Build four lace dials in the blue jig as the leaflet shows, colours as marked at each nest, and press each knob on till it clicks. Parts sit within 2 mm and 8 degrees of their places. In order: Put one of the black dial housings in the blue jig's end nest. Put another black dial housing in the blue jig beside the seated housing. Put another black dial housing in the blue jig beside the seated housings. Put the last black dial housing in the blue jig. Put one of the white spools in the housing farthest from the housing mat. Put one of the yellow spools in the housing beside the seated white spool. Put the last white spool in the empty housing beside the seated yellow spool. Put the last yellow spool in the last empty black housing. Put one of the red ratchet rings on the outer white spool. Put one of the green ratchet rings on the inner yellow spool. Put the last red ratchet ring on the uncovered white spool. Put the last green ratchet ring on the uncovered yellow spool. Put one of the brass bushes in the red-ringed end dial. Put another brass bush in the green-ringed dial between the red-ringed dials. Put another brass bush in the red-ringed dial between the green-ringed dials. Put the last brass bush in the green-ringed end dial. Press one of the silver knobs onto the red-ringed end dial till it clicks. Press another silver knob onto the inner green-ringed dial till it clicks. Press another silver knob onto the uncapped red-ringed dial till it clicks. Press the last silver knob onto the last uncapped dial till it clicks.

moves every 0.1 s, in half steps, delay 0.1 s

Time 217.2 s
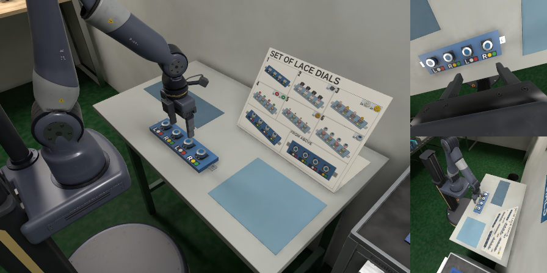C540 R474644428501600501565500424080e426517408

done
